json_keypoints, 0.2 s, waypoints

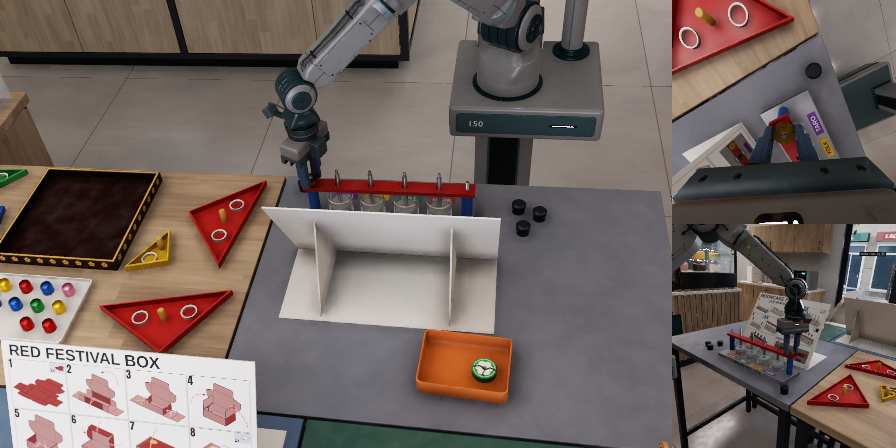R 460 -399 116, 0 1 -100, -92 38 0, 29. Base. Camera 1677 3 1202, -69 -20 -69, -19 98 -10
{"arm": {"points": [460.1, -399.5, 235.6, 482.8, -408.4, 115.6, 437.4, -389.5, 115.7]}, "base": [0.0, 0.0, 0.000]}

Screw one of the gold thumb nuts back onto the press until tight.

{"arm": {"points": [459.9, -399.8, 235.5, 490.3, -412.1, 115.5, 429.5, -386.3, 115.6]}, "base": [0.0, 0.0, 0.001]}
